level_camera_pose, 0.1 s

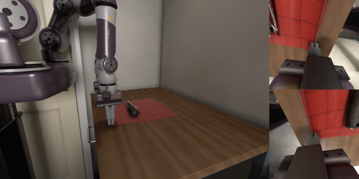R -98 246 471, 1 100 0, 95 -1 31, 2. L -175 247 693, 1 100 1, -94 2 -33, 2. Base. Camera 1141, 0 24 97, 100 1 0
R475562368501600500595499531002 L456562423501600501406502467002 B500500500

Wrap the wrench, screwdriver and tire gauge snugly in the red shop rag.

R475562368501600500595499531000 L456562423501600501406501467000
